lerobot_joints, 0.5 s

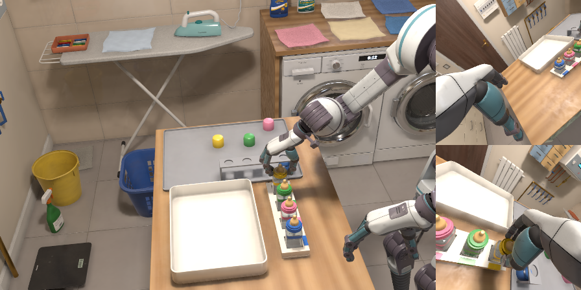R joints 24 33 -22 130 5 -110 59, 538 -249 123, -3 -1 -100, 85 -53 -2, 46, tips 20 25 153, 31 91 155, 6 92 154. L joints 58 72 -34 117 81 -73 8, 599 353 352, 1 0 -100, -87 50 0, 119, tips 21 14 152, 30 -130 154, 6 -130 154. Torso joints 556. Base. Camera 1194 942 1268, -27 -75 -60, -92 38 -6
{"right_j1.pos": 23.8, "right_j2.pos": 32.5, "right_j3.pos": -22.4, "right_j4.pos": 130.3, "right_j5.pos": 5.4, "right_j6.pos": -110.3, "right_j7.pos": 58.9, "right_grip.pos": 39, "right_thumb_x.pos": 20.0, "right_thumb_y.pos": 24.9, "right_thumb_z.pos": 153.0, "right_index_x.pos": 30.8, "right_index_y.pos": 91.3, "right_index_z.pos": 154.7, "right_middle_x.pos": 5.6, "right_middle_y.pos": 91.6, "right_middle_z.pos": 153.6, "left_j1.pos": 58.1, "left_j2.pos": 72.0, "left_j3.pos": -33.7, "left_j4.pos": 117.2, "left_j5.pos": 80.5, "left_j6.pos": -72.7, "left_j7.pos": 8.4, "left_grip.pos": 100, "left_thumb_x.pos": 21.4, "left_thumb_y.pos": 13.5, "left_thumb_z.pos": 151.9, "left_index_x.pos": 29.9, "left_index_y.pos": -129.6, "left_index_z.pos": 153.6, "left_middle_x.pos": 5.8, "left_middle_y.pos": -130.1, "left_middle_z.pos": 154.5, "t1.pos": 555.5, "forward.pos": 0.0, "left.pos": 0.0, "turn_left.pos": 0.0}

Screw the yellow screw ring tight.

{"right_j1.pos": 23.0, "right_j2.pos": 34.4, "right_j3.pos": -21.5, "right_j4.pos": 131.0, "right_j5.pos": 8.9, "right_j6.pos": -106.5, "right_j7.pos": 55.6, "right_grip.pos": 46, "right_thumb_x.pos": 20.8, "right_thumb_y.pos": 19.6, "right_thumb_z.pos": 153.0, "right_index_x.pos": 29.8, "right_index_y.pos": 96.2, "right_index_z.pos": 154.8, "right_middle_x.pos": 5.6, "right_middle_y.pos": 95.8, "right_middle_z.pos": 154.2, "left_j1.pos": 58.1, "left_j2.pos": 72.0, "left_j3.pos": -33.7, "left_j4.pos": 117.3, "left_j5.pos": 80.5, "left_j6.pos": -72.7, "left_j7.pos": 8.5, "left_grip.pos": 100, "left_thumb_x.pos": 21.4, "left_thumb_y.pos": 13.5, "left_thumb_z.pos": 151.9, "left_index_x.pos": 29.9, "left_index_y.pos": -129.6, "left_index_z.pos": 153.6, "left_middle_x.pos": 5.8, "left_middle_y.pos": -130.1, "left_middle_z.pos": 154.5, "t1.pos": 555.6, "forward.pos": 0.0, "left.pos": 0.1, "turn_left.pos": 0.0}
